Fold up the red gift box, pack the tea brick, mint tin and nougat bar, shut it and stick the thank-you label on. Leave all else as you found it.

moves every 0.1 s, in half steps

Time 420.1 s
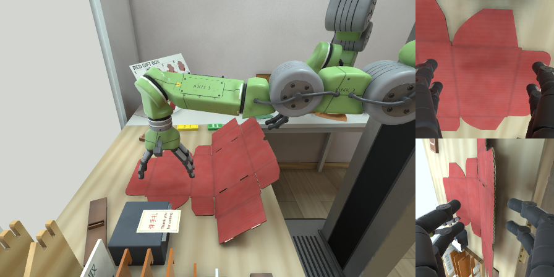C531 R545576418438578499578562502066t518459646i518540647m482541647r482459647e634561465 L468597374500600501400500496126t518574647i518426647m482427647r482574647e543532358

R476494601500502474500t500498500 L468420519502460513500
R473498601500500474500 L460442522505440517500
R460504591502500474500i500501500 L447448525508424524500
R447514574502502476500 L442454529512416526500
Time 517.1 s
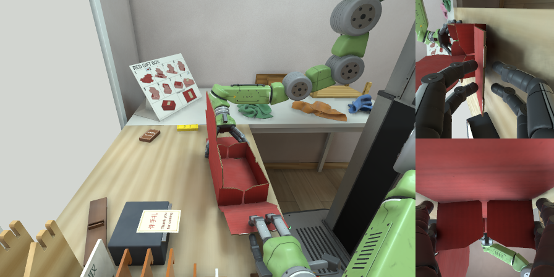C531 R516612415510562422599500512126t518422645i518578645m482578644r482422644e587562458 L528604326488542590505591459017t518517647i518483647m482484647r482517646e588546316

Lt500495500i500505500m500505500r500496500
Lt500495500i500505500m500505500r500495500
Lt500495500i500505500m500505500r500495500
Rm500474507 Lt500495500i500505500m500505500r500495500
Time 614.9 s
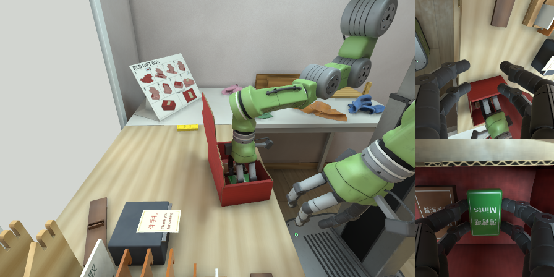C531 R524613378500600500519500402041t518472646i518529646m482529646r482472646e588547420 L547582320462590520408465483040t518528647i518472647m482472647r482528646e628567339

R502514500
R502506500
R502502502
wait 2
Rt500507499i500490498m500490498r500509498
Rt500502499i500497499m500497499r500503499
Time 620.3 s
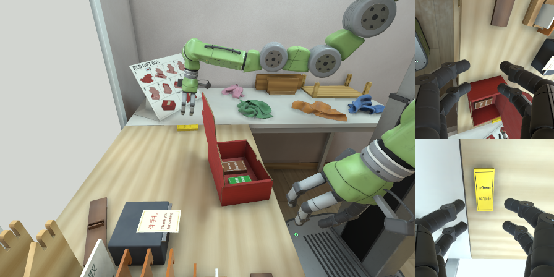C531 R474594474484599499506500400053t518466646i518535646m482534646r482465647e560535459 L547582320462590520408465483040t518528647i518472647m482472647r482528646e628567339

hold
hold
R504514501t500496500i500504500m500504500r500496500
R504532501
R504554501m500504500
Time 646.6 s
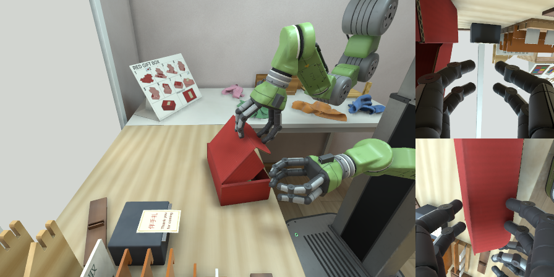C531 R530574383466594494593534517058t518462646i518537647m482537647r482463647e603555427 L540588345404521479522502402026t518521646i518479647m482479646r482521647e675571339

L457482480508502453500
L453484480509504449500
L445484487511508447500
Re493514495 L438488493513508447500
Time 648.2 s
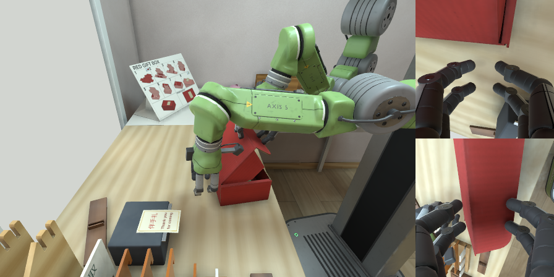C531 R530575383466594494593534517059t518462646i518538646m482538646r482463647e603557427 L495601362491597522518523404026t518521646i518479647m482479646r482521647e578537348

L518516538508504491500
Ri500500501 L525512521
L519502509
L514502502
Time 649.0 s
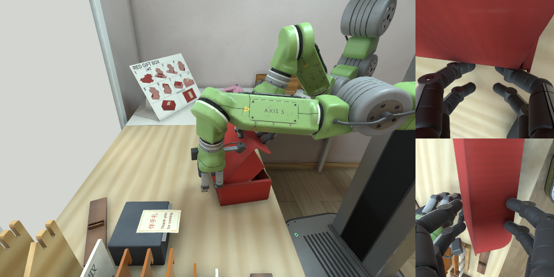C531 R530575383468595494593532517059t518462646i518538647m482537646r482463647e602556426 L499603367495597525517526405026t518521646i518479646m482479646r482521647e579539349

R486522500504500476500 Lt501500501
R482530499505500470500
R482532501504500474500
R486530500503500482500
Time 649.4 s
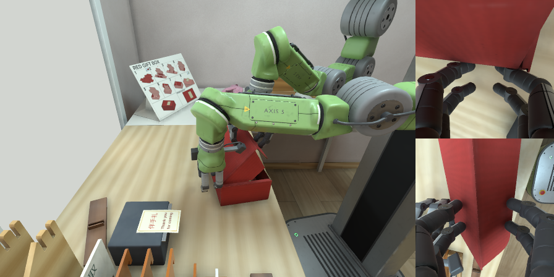C531 R527581383487599498598513518060t518462646i518538647m482538646r482463647e594549423 L499603367495597525517526405026t519521647i518479647m482479646r482521647e579539349

R492524501501500492500i500499500
R498518502
R504518503499500506500
R508520501498500510500 Lt500500499
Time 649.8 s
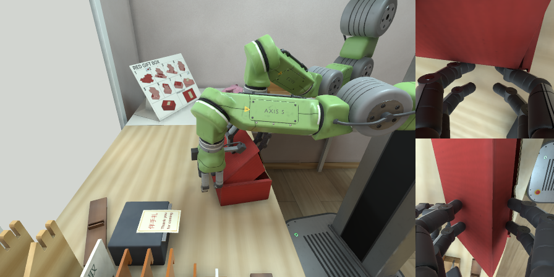C531 R526585383490600498598510517060t518462646i518539647m482539646r482462647e593550423 L499603367495597525517526405026t519521647i518479647m482479646r482521647e579539349

R512526502498500512500
R511526504498500514500i500497499
R513526504498500512500
R515526505498498510500t500503500i500495499m500495500r500505500
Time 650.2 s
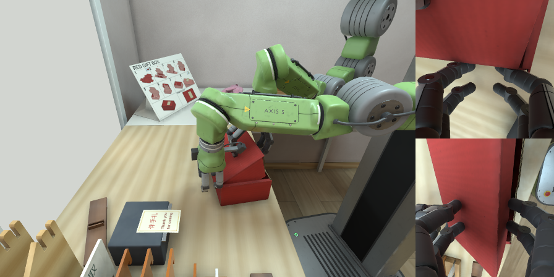C531 R527589383482598496597519517062t518461646i518539647m482540647r482461646e598557425 L499603367495597525517526405026t519521646i518479646m482479646r482521647e579539349

R514524502t500507500i500490499m500490499r500510499
R514520502502500498500
R518516503503500492500r500511499
R523516506502500486500i500493499m500493499r500510499
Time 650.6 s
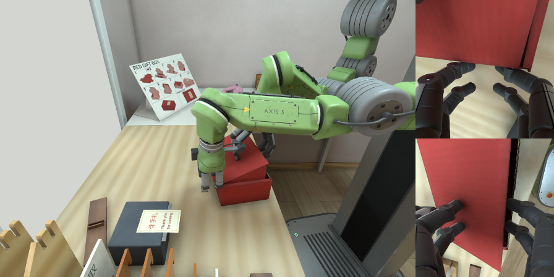C531 R530593384481598497596519518056t518463647i518536646m482536647r482461646e601560427 L499603367495597525517526405026t519521646i518479646m482479646r482521647e579539349

R523520506503500480500t500505499i500495499
R521522506504500474500t500503499i500496499m500496499r500508499
R514520502504500476500t500501500i500498500m500497500r500506500
R508516501505500483500t500502500i500498500m500497500r500507500
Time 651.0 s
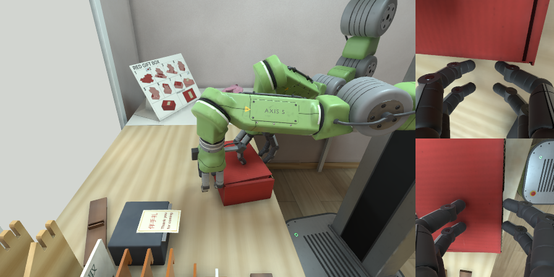C531 R534596385496600499598505518050t518466646i518533646m482533646r482464646e598556426 L499603367495597525517526405026t519521646i518479646m482479646r482521647e579540349

Rt500496501i500505501m500504501r500498501
R506502501501500496500
Rr500496501
Rm500502500
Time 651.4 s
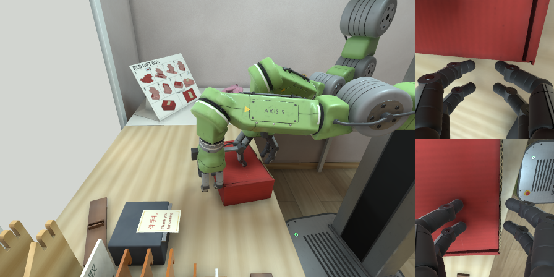C531 R534597385500600500598500518057t518463647i518536647m482536647r482464646e597555425 L499603367495597525517526405026t519521646i518479646m482479646r482521647e580540349

Lt500503500i500497500m500497500r500503499
R502494500500498502500 L497494493500498500500t500507500i500493500m500493500r500507499
R502486502499498506500 L495486483r500507500
R499472506498498510500 L493472468500498500500
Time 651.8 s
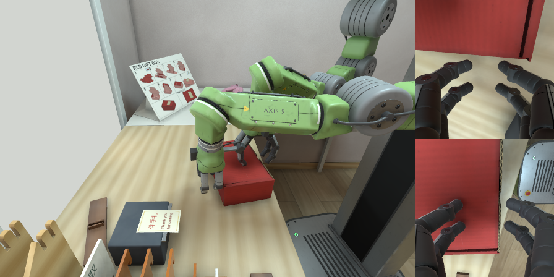C531 R534596385498600499598502518059t518463647i518537647m482537647r482462647e598555426 L498602366495597525518526405037t519527646i518474646m482474646r482526646e579539348

R494462513496498510500r500501500 L492458454500496500500
R475462530493498505500 L498446439500494500500e493480472
R453470547492498501500 L503442434500492502500e501490470
R435476558490498496500 L503448436499480504500e513498474
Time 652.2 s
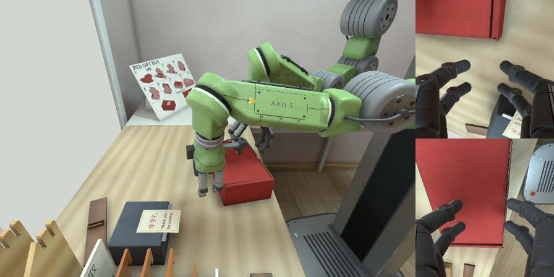C531 R529589391494600495598507520059t518463647i518537647m482537647r482462647e596553428 L497591353493597525522526406040t519528646i518472646m482472646r482528647e579535343

R424478566489498494500 L500462443499464508500
R419480569489500494500 L496478455500444512500
R421480572489500494500 L492488464501430516500
R423480568489500494500 L491494468505426519500
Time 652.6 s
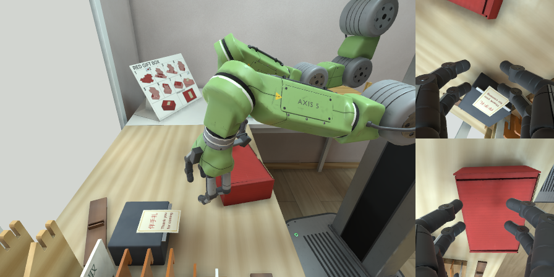C531 R511585405500599486598503520059t518463647i518537647m482537647r482462647e582547433 L495586343476595519554530421040t519528646i518472646m482472646r482528647e586539340

R428482563489500494500 L491496470508426522500
R445486549492500497500 L489496470514426525500
R464488534496500499500 L489496468518428525500
R483494517498500500500 L491498468522432526500
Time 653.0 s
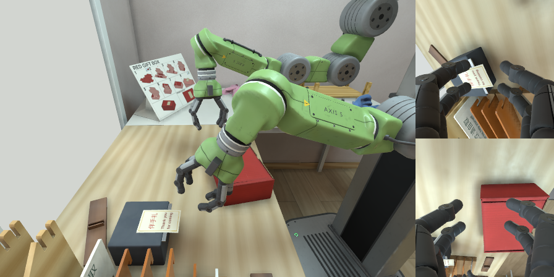C531 R499582416504598480598500520059t518463647i518537647m482537647r482462647e570541437 L492585336452588508580547463040t519528646i518472646m482472646r482528647e597547341

R495496503 L493498470522440526500
L494496477517454521500
L496498485512470514500
R502500500 L499500494507486509500
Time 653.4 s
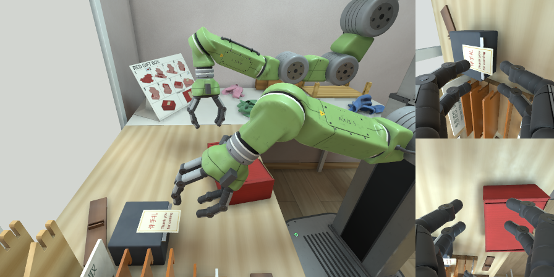C531 R498581416504598480598500520059t518463647i518537647m482537647r482462647e569540438 L490584330438579500579562499040t519528646i518472646m482472646r482528647e603553341

hold
hold
L502498500498500500500
hold
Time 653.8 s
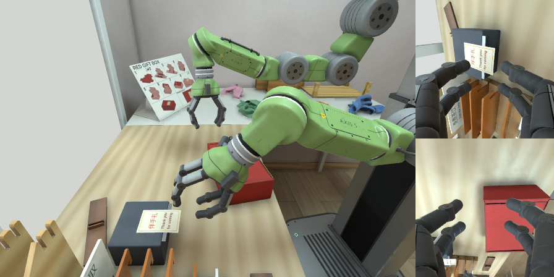C531 R498582416504598480598500520059t518463647i518537647m482537647r482462647e569540438 L489585330437578499578563501040t519528646i518472646m482472646r482528647e604553341

hold
hold
hold
Rt500495500i500505500m500506500r500495500 L498510502501500508500
Rt500489500i500511500m500511500r500489500 L494526501501500518500
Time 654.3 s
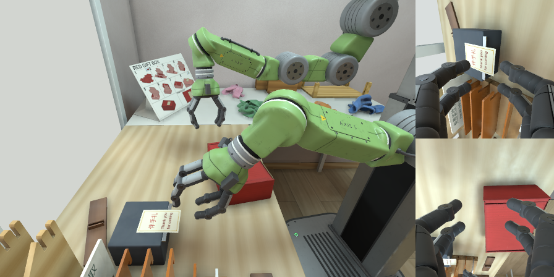C531 R498582416504598480598500520061t518461647i518538647m482538647r482462647e569540438 L489585330435576499576565501040t519528646i518472646m482472646r482528647e605554341

Rt500485500i500516500m500516500r500484500 L490546500499500528500
Rt500484500i500516500m500516500r500484500 L484556499499500538500
Rr500489499 L480554499499498538500
L480542499499498532500
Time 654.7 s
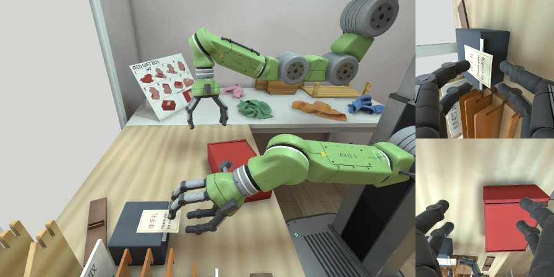C531 R498582416504598480598500520098t518442647i518557647m482557647r482443647e569540438 L484597330418557498557582501040t519528646i518472646m482472646r482528647e612564342

L482526501498500522500
L488512500500500512500
L494502499
L500498500
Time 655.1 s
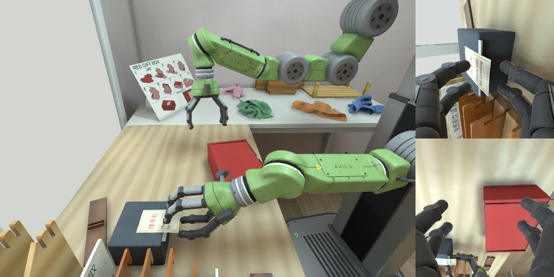C531 R498582416504598480598500520099t518442647i518557647m482558647r482442646e569540438 L481599330414550498550586501040t519528646i518472646m482472646r482528647e612567342

L502498500
hold
Lt500498500i500503500m500503500r500497500
Lt500496500i500505500m500505500r500495500
Lt500496500r500495500
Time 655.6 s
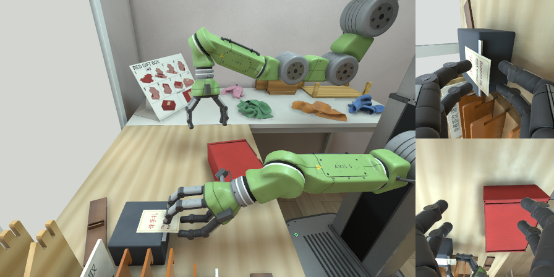C531 R498582416504598480598500520099t518442647i518557647m482558647r482442646e569540438 L481600330414550498550586501036t519526646i518474646m482474646r482526647e612567342

Lt500496500i500505500m500505500r500495500
Lt500496500i500505500m500505500r500495500
Lt500496500i500505500m500505500r500495500
Lt500496500i500505500m500505500r500495500
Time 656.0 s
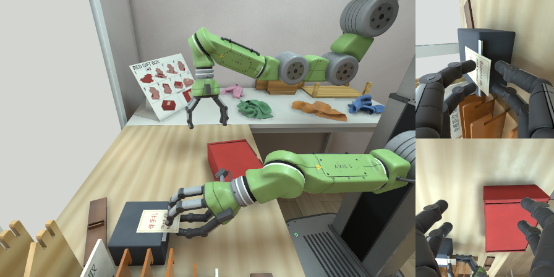C531 R498582416504598480598500520099t518442647i518557647m482558647r482442646e569540438 L481599330414550498550586501023t519520646i518481646m482481646r482519647e612567342

Lt500496500i500505500m500505500r500495500
Lt500496500i500505500m500505500r500495500
Lt500496500i500505500m500505500r500495500
Lt500496500i500505500m500505500r500495500
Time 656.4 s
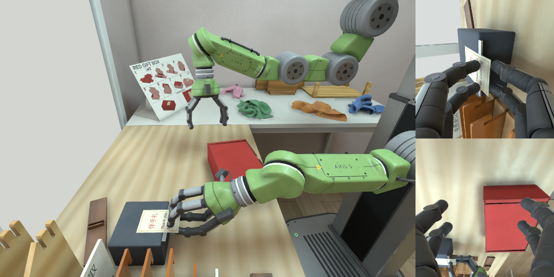C531 R498582416504598480598500520099t518442647i518557647m482558647r482442646e569540438 L481599330414550498550586501013t519515646i518487647m482487647r482513647e612567342

Lt500496500i500505500m500505500r500495500
Lt500496501i500505500m500505500r500495500
Lt500496501i500505500m500505500r500495500
Lt500495500i500505500m500505500r500494500
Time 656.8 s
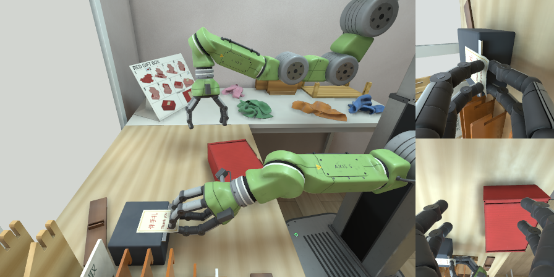C531 R498582416504598480598500520099t518442647i518557647m482558647r482442646e569540438 L481599330414550498550586501002t519510647i518492647m482492647r482508647e612567342

Lt500494500i500504500m500505500
Lt500498499i500502499m500503499r500497499
L500496500t500496497i500507496m500508496r500493496
L500490500t500493496i500512494m500513494r500488494
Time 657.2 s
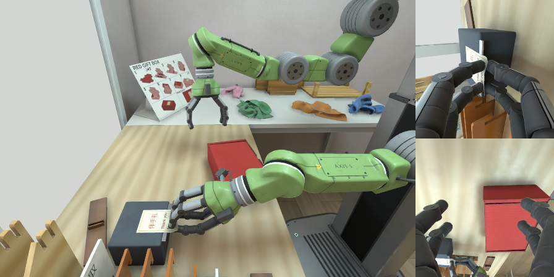C531 R498582416504598480598500520099t518442647i518557647m482558647r482442646e569540438 L481599330414550498550586501000t519508646i518494646m482493647r482506647e612567342

L500480500t500491496i500513494m500514493r500486493
L500468500
L498456502
L496446501
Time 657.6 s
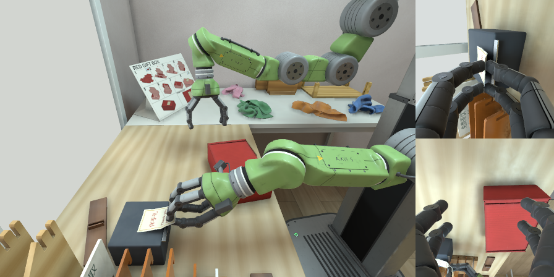C531 R497582416504598480598500520099t518442647i518557647m482558647r482442646e569540438 L480593330414550498550586501000t519507646i518494646m482494647r482506646e611565342

L494440501
L495438505
L508444524500498498500
L525454545501496494500
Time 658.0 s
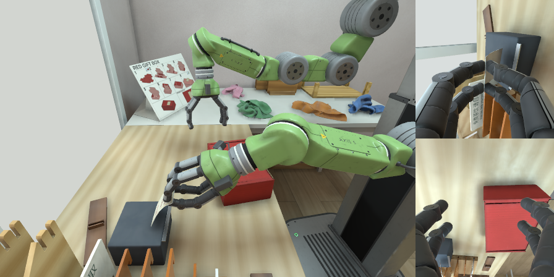C531 R497582416504598480598500520099t518442647i518557647m482558647r482442646e569540438 L481580333414551497551586502000t519506646i518495646m482494646r482506646e610562343

L545468571501494492500
L558484589502494490500
L565494596502492488500
L564496598502492488500
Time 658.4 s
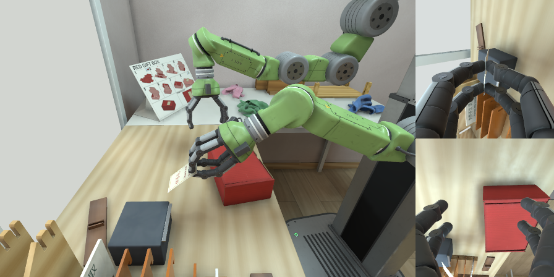C531 R498582416504598480598500520099t518442647i518557647m482558647r482442646e569540438 L493577352419558493557582506000t519506646i518495646m482494646r482506646e617561349

L564498600500492488500
L564498600500492486500
L566496601502492486500
L566496601502492488500
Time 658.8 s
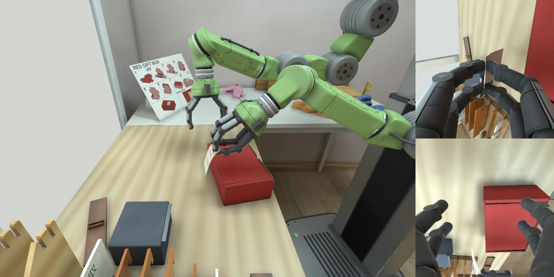C531 R498582416504598480598500520099t518442647i518557647m482558647r482442646e569540438 L505576371424564489563577509000t519506646i518495646m482494646r482506646e623560354

L564496598502492488500
L559498591502492488500
L547498571502494490500
L530498548499496494500
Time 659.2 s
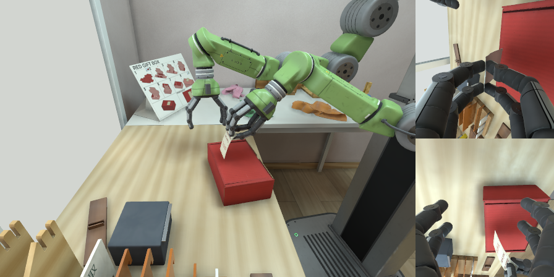C531 R498582417504598480598500520099t518442647i518557647m482558647r482442646e569540438 L518575390430570485568572514000t519506646i518495646m482494646r482506646e624557360

L516500523501498496500
hold
hold
L502498498
